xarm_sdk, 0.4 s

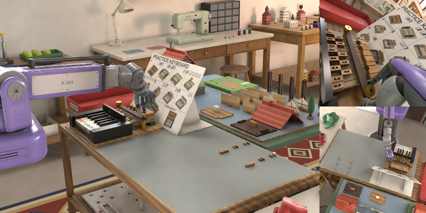R 618 255 97, 0 -1 -100, 71 71 -1, 16, tips 15 23 122, 15 72 123, 6 36 87, -9 31 78, -18 33 70. Base. Camera -86 -1384 714, 41 86 -31, 90 -44 -4
arm.set_servo_cartesian([617.7, 254.9, 97.3, -179.4, 0.5, 135.0])
arm.set_gripper_position(144)
arm.move_thumb(15.2, 23.2, 122.2)
arm.move_index(15.2, 71.5, 123.2)
arm.move_middle(6.5, 36.2, 86.6)
arm.move_ring(-8.9, 31.3, 78.4)
arm.move_little(-18.3, 32.6, 70.0)
base.move(0.0, 0.0, 0.0)

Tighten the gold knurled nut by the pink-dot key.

arm.set_servo_cartesian([619.5, 255.5, 97.9, -179.9, 0.2, 187.1])
arm.move_thumb(15.3, 23.2, 122.2)
arm.move_index(14.8, 71.0, 122.8)
arm.move_middle(6.5, 36.3, 86.6)
arm.move_ring(-8.9, 31.2, 77.9)
arm.move_little(-17.9, 32.9, 70.6)
base.move(0.0, -0.1, 0.0)
